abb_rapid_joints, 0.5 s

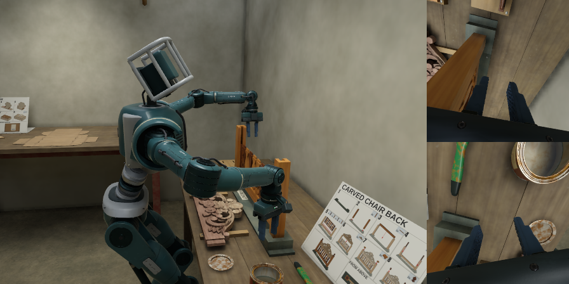R joints 89 75 -102 110 -95 78 97, 400 -370 840, 0 0 -100, -88 -48 0, 50. L joints 107 47 -107 60 -63 89 -80, 564 353 995, 0 -26 -97, 100 -1 0, 30. Torso joints 343. Base. Camera 30 -1269 1419, 18 95 -27, 98 -19 2
T_ROB_R: MoveAbsJ [89.3,74.9,-102.4,109.8,-94.6,77.9,96.7], vmax, fine, tool0;
T_ROB_R: g_MoveTo 49.9;
T_ROB_L: MoveAbsJ [107.4,47.3,-107.2,59.5,-63.1,89.4,-79.5], vmax, fine, tool0;
T_ROB_L: g_MoveTo 29.8;
Set_torso [343.0];
Set_base [0.0,0.0,0.0];

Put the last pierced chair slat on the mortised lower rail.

T_ROB_L: MoveAbsJ [99.6,53.1,-106.9,50.4,-64.9,87.6,-95.1], vmax, fine, tool0;
Set_base [-0.1,0.1,0.0];
